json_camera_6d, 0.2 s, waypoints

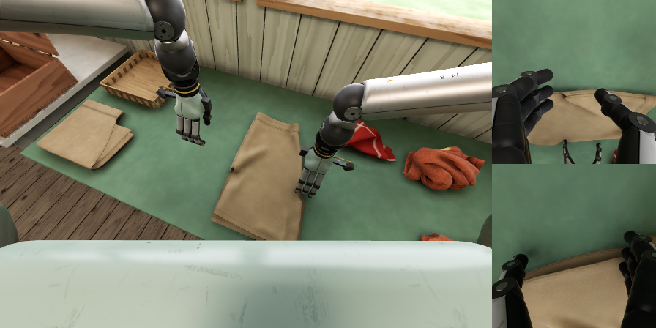R 218 35 662, -1 50 87, -35 81 -47, 125, tips 0 -72 145, 23 71 147, 0 71 147, -23 70 146. L -136 -105 579, 1 50 87, 38 -80 46, 55, tips 0 37 145, 23 -35 147, 0 -35 146, -23 -35 147. Base. Head 0 60. Camera 619, 0 -49 -87
{"right": {"position": [0.218, 0.035, 0.662], "rotation": [0.938, 0.302, -0.169, -0.346, 0.811, -0.472], "gripper": 0.125, "thumb": [0.000, -0.072, 0.145], "index": [0.023, 0.071, 0.147], "middle": [0.000, 0.071, 0.147], "ring": [-0.023, 0.070, 0.146]}, "left": {"position": [-0.136, -0.105, 0.579], "rotation": [-0.924, -0.329, 0.195, 0.382, -0.804, 0.455], "gripper": 0.055, "thumb": [0.000, 0.037, 0.145], "index": [0.023, -0.035, 0.147], "middle": [0.000, -0.035, 0.146], "ring": [-0.023, -0.035, 0.147]}, "base": [0.000, 0.000, 0.000], "head": [0.001, 1.051]}

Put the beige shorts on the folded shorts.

{"right": {"position": [0.218, 0.035, 0.660], "rotation": [0.938, 0.301, -0.169, -0.345, 0.811, -0.472], "gripper": 0.124, "thumb": [0.000, -0.072, 0.146], "index": [0.023, 0.069, 0.147], "middle": [0.000, 0.068, 0.147], "ring": [-0.023, 0.068, 0.146]}, "left": {"position": [-0.135, -0.104, 0.580], "rotation": [-0.924, -0.329, 0.195, 0.382, -0.804, 0.455], "gripper": 0.056, "thumb": [0.000, 0.038, 0.145], "index": [0.023, -0.037, 0.147], "middle": [0.000, -0.037, 0.146], "ring": [-0.023, -0.037, 0.147]}, "base": [0.000, 0.000, 0.000], "head": [0.002, 1.050]}
